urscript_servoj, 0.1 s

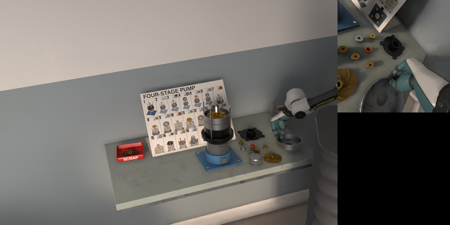R joints -29 47 88 23 -43 59, 247 -550 37, -14 14 -98, 70 -68 -20, 0, tips 13 41 124, 23 51 124, 6 52 125, -10 40 59, -21 40 54. Torso joints 446. Base. Camera 247 947 880, 31 -85 -43, -95 -30 -9
servoj([-0.4982, 0.8257, 1.5290, 0.3956, -0.7529, 1.0214])
rq_move(255)
set_thumb([0.013, 0.041, 0.124])
set_index([0.023, 0.051, 0.124])
set_middle([0.006, 0.052, 0.125])
set_ring([-0.010, 0.040, 0.059])
set_little([-0.021, 0.040, 0.054])
set_torso([0.446])
set_base([0.000, 0.000, 0.0000])

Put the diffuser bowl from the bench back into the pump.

servoj([-0.5051, 0.8404, 1.5408, 0.4109, -0.7596, 1.0266])
set_thumb([0.022, 0.085, 0.095])
set_index([0.018, 0.030, 0.112])
set_middle([0.003, 0.028, 0.109])
set_ring([-0.010, 0.041, 0.057])
set_little([-0.021, 0.041, 0.053])
set_base([0.000, 0.000, 0.0001])
